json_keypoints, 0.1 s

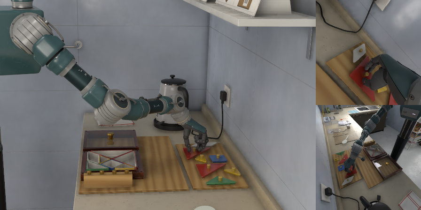R 681 -86 34, 0 -1 -100, 100 0 0, 25, tips 15 27 124, 23 67 126, 6 67 125, -10 40 66, -21 39 60. Base. Camera -150 -1790 744, 35 90 -27, 93 -36 2
{"arm": {"points": [680.9, -85.4, 154.4, 658.6, -86.1, 34.4, 703.1, -86.1, 34.4], "thumb": [15.2, 27.1, 124.2], "index": [23.4, 66.5, 125.5], "middle": [6.1, 66.8, 125.2], "ring": [-9.8, 40.0, 65.9], "little": [-21.4, 39.2, 59.6]}, "base": [0.0, 0.0, 0.000]}

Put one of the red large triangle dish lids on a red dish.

{"arm": {"points": [680.8, -85.8, 154.3, 660.6, -86.4, 34.3, 701.0, -86.4, 34.3], "thumb": [15.2, 30.1, 124.2], "index": [23.4, 63.5, 125.5], "middle": [6.0, 63.8, 125.2], "ring": [-9.9, 40.1, 65.3], "little": [-21.4, 38.4, 59.0]}, "base": [0.1, 0.0, 0.000]}
